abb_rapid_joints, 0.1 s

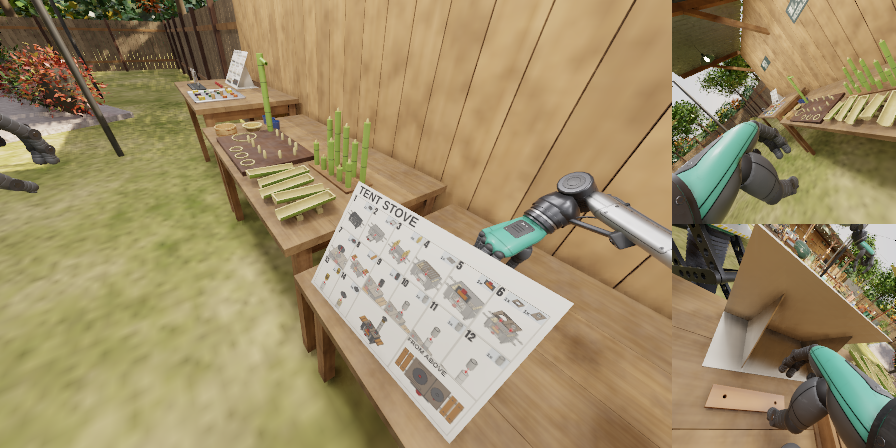R joints 73 57 -53 64 113 -97 -96, 536 -358 130, -2 9 -100, -17 98 9, 53, tips 15 13 124, 24 81 126, 7 81 125, -10 40 66, -21 39 60. L joints 98 99 -66 117 73 -44 28, 558 421 375, 47 0 -88, -88 0 -47, 34, tips 15 -22 124, 24 -72 126, 6 -71 125, -10 -40 66, -21 -39 60. Torso joints 147. Base. Head -3 23. Camera 206 -5 537, 79 -5 -61, -5 -100 1
T_ROB_R: MoveAbsJ [73.5,57.2,-53.0,64.0,113.0,-97.3,-95.5], vmax, fine, tool0;
T_ROB_R: g_MoveTo 53.5;
T_ROB_R: Set_thumb [14.7,12.6,124.1];
T_ROB_R: Set_index [23.9,80.9,125.5];
T_ROB_R: Set_middle [6.6,81.3,125.3];
T_ROB_R: Set_ring [-10.0,40.2,65.9];
T_ROB_R: Set_little [-21.2,38.6,59.5];
T_ROB_L: MoveAbsJ [97.9,98.6,-65.7,116.7,73.2,-44.2,27.9], vmax, fine, tool0;
T_ROB_L: g_MoveTo 34.4;
T_ROB_L: Set_thumb [15.2,-22.0,124.4];
T_ROB_L: Set_index [23.6,-71.6,125.5];
T_ROB_L: Set_middle [5.8,-71.2,125.2];
T_ROB_L: Set_ring [-9.7,-40.5,66.3];
T_ROB_L: Set_little [-21.3,-39.3,59.6];
Set_torso [147.5];
Set_base [0.0,0.0,0.0];
Set_head [-2.9,23.0];

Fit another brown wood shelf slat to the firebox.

T_ROB_R: MoveAbsJ [74.8,51.7,-56.4,60.1,106.0,-102.3,-107.3], vmax, fine, tool0;
T_ROB_R: g_MoveTo 53.6;
T_ROB_R: Set_index [23.9,81.0,125.5];
T_ROB_R: Set_middle [6.5,81.6,125.2];
T_ROB_R: Set_ring [-10.1,40.3,66.1];
T_ROB_R: Set_little [-21.1,38.7,58.6];
T_ROB_L: MoveAbsJ [97.9,98.6,-65.7,116.7,73.3,-44.2,27.9], vmax, fine, tool0;
T_ROB_L: g_MoveTo 34.5;
T_ROB_L: Set_thumb [15.3,-22.1,124.4];
T_ROB_L: Set_index [23.6,-70.8,125.7];
T_ROB_L: Set_ring [-9.7,-40.5,66.4];
T_ROB_L: Set_little [-21.1,-39.3,59.7];
